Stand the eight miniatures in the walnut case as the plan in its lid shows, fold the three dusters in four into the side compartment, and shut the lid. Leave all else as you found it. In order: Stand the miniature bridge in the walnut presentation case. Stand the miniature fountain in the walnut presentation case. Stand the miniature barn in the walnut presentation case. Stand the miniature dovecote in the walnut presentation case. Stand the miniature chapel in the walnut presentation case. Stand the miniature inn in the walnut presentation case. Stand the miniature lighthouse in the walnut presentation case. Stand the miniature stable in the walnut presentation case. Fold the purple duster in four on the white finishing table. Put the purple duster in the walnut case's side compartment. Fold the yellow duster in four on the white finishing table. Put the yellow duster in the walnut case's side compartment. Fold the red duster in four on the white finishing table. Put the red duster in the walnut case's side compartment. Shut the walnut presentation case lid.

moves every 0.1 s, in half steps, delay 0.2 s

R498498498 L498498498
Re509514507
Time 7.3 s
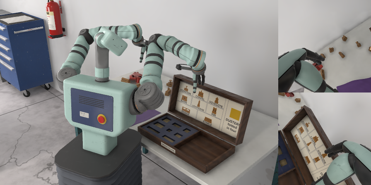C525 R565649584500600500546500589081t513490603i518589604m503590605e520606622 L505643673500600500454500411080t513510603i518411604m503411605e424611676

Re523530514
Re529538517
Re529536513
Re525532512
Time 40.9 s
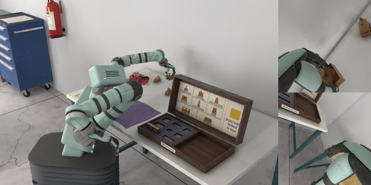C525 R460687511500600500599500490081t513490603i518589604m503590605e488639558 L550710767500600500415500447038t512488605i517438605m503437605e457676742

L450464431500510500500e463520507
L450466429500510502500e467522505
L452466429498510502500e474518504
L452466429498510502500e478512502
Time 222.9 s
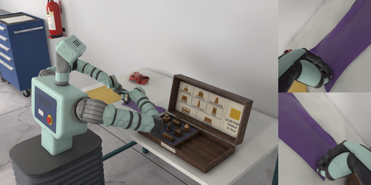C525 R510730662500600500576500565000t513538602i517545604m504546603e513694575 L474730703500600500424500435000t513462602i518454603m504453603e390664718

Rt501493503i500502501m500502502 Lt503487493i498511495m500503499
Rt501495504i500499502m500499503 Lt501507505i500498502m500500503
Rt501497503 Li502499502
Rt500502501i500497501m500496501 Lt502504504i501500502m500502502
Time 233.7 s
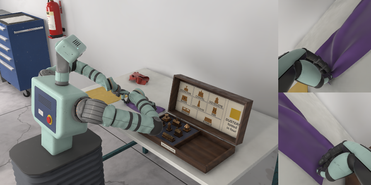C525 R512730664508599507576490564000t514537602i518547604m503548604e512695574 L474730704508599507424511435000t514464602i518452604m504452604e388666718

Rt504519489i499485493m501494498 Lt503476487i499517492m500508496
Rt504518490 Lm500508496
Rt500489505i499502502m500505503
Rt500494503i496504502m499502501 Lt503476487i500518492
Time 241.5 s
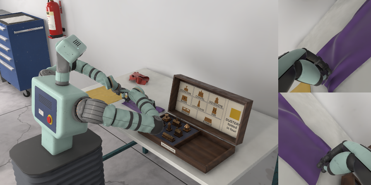C525 R511725663508599507576489564000t512547600i518541605m503541604e513694574 L474727704508599507424511436000t512456600i518456604m504459602e388664718

R485478487t500485504i501506503m500505502 L502486500t500506505i500501501m500499503
R485478487t499479504i501511503m500510502 L502486498t500506504i500504501
R487478489t499482505i502509503m500507503 L500486500t501496499i499509497m500501500
R487480489t499477504i503516503m499511502 L500488500t501493497i498511496m500502499
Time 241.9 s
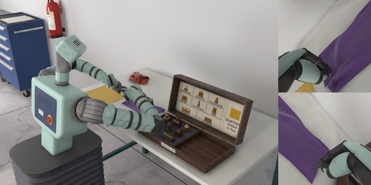C525 R508721660508599507576489564000t512545598i518542605m503542603e514693573 L475724705507600506424510435000t513459603i519453606m504459604e389662718

R491488491t498472504i502519502m499516502 Lt500500499i499506498m500500501
Ri502519503 Lt500502500i500504499
Rt500488501i500510500m501510501 L498496498
Ri499508499 Lm499499500
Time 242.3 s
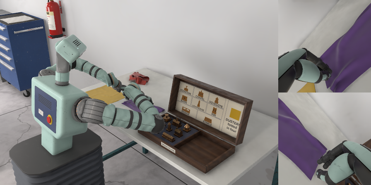C525 R506719659508599507576489564023t510521602i520556608m502556605e514692573 L475723705507600507424510436000t513460603i518454606m504460605e389662718

Rt501499501i499505498
Rt501500501i499505498m500501500
Rt501500501
Rt501499501i499497499m500498500
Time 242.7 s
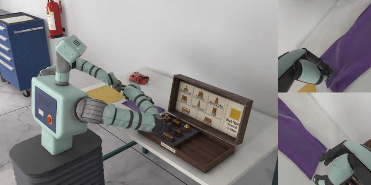C525 R506719659508599507576490564032t511516603i519561608m503561606e514692573 L475723705507600507424510435000t513460603i519455606m503461604e389662718

R500498502t501503501i499492499m500494500 L500498498
R503500506498500502500t501505501i499491499 L504498500498500502500i499503499
R507502511498500504500t501510501i500493499m500494500 L506500501498500504500t499501499
R509504515498500504500t501505500i500496499m500499499 L508500501498500504500
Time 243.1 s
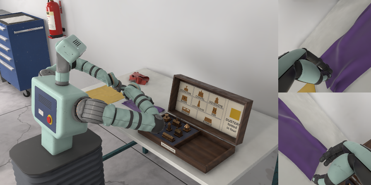C525 R507719660507600506576491565025t512518604i518555606m503557606e514692573 L476723705507600506424509435000t513460603i519455606m503461604e389662718

R509504517496500504500t501509498i499490498m500495499 L510500501496500504500i500503499
R510504519495500506500t500502500i500496500m500496500 L510500503496500504500
R510506519495500506500t500503500i500497500m500496500 L510500503496500504500
R511506517498498504500i500499501m500495500 L510500501496498504500
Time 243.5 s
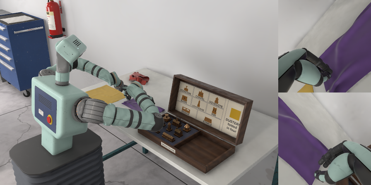C525 R509721664503600503576496565010t513527604i517547605m503552605e513691577 L478724705504600503424505435000t512461602i519455606m503461604e391662717

R509508517498498504500t500504500i500495500m500495500 L510502501498500504500
R509510515t500504500m500495500 L508504501498500504500
R507514513498500502500t500504500i500495499m500495500 L506506501
R505516510t500504500m500495500 L506508501
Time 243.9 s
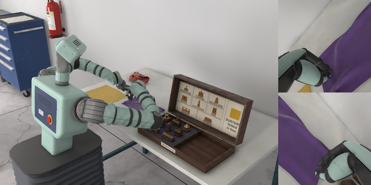C525 R512723668500600501576499565004t513529604i518544606m503547605e512691580 L480725706500600500424501435000t512461602i519455606m503461604e394662716

R503514506t500504500i500499500 L504508500
R504512504t500504500 L502506498
R502506502t500505500 L502502498
Rt500504499i500496499m500498499 Lt499501500
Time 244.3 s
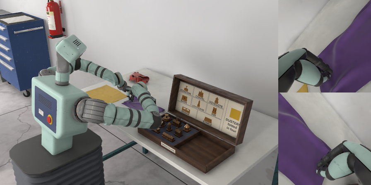C525 R513727670500600500576500565000t513533605i518543606m503542605e511693581 L481727706500600500424500435000t512461602i519455606m503461604e395664716

Rt501515494i499489495m501495497
hold
Rt501505498i499496498m500499499
R498500498t501502499i499498499m499500500 L498500498
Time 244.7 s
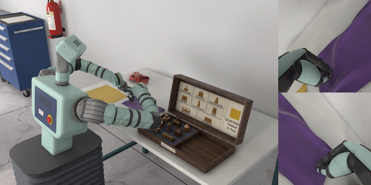C525 R513727670500600500576500565000t512536604i519541605m504540604e511693581 L482727706500600500424500435000t512461602i519455606m503461604e395664716

R498502498 L498502498
R498504498t500502499i500497499 L498504498
R498504498 L498506498
R500504498502502498500 L498506498
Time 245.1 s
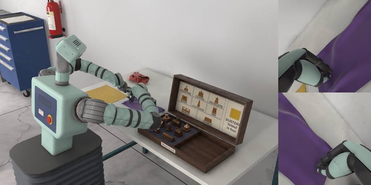C525 R513729670500600500576500565000t512535604i518542605m503541604e511693581 L482728706500600500424500435000t512461602i519455606m503461604e395664716

R500504498 L498504498500500502500
R498502498500500500500 L498502498t500493497i499507497m501501499
Lt502481491i498515493m501505497
R498498500t502511497i498492497m501496499 Lt504473484i497521488m501508495
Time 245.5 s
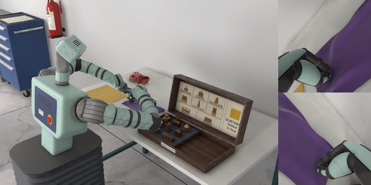C525 R513730670500600500576499565000t512535604i519542605m503541604e510694581 L482730706500600500424500435000t512461602i519456606m503461604e396665716

Rt503522490i497484493m501492497 Lt504474485
Rt505530483i497478488m501489494
Li500522488
Rt506527484i497480488m502489494 Lt504475485
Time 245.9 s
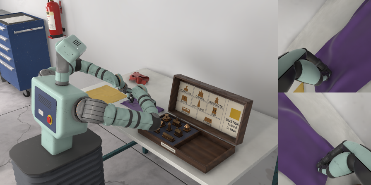C525 R513730670500600500576500565000t511539603i518539604m503539605e510694581 L482730706500600500424500435000t512458601i517457605m504461604e396665716

Lt505475485
hold
Rt506527484 Li498521489m500509495
B499500500
